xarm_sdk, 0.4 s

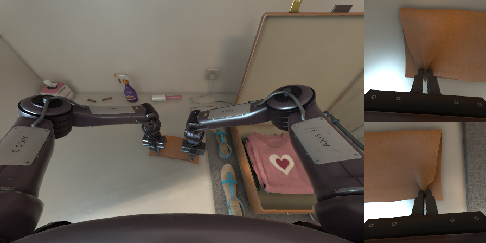R 438 -52 26, -7 1 -100, -17 -99 0, 4. L 474 140 27, -7 1 -100, -17 -99 1, 8. Base. Head 0 52. Camera 133 1 725, 62 0 -79, 0 -100 0
right.set_servo_cartesian([438.1, -52.1, 26.0, 179.7, 4.3, -9.8])
right.set_gripper_position(33)
left.set_servo_cartesian([473.6, 140.0, 27.1, 179.7, 3.8, -9.7])
left.set_gripper_position(62)
base.move(0.0, 0.0, 0.0)
head.move(0.1, 51.7)

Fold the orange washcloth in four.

right.set_servo_cartesian([439.0, -54.7, 24.3, 179.7, 4.4, -10.3])
right.set_gripper_position(218)
left.set_servo_cartesian([473.5, 145.1, 25.4, 180.6, 4.1, -9.7])
left.set_gripper_position(217)
base.move(0.0, -0.1, 0.0)
head.move(0.2, 51.7)
